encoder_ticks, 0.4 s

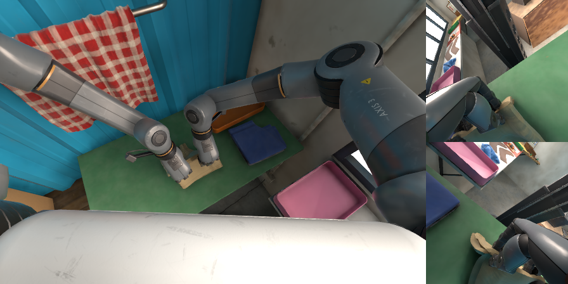R joints 81 22 -109 77 -68 65 33, 392 37 108, 20 22 -96, -87 -42 -28, 4, tips 15 30 125, 24 49 124, 6 51 126, -13 49 122. L joints 93 54 -139 114 -59 19 77, 324 139 110, 28 11 -95, 70 66 28, 4, tips 15 -30 124, 24 -50 125, 6 -51 125, -13 -49 121. Torso joints 805. Base. Head 2 62. Camera 115 3 741, 47 2 -88, 4 -100 0
2974,2294,812,2928,1270,2793,2427,4,15,30,125,24,49,124,6,51,126,-13,49,122,3107,2663,464,3340,1371,2265,2930,4,15,-30,124,24,-50,125,6,-51,125,-13,-49,121,805,0,0,2048,2071,2753

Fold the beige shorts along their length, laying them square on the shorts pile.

3008,2337,820,3001,1243,2755,2465,0,21,69,108,22,29,115,6,38,119,-13,47,121,3178,2660,457,3385,1243,2265,3098,0,21,-66,109,22,-30,115,6,-39,119,-12,-48,121,806,0,0,2048,2070,2751
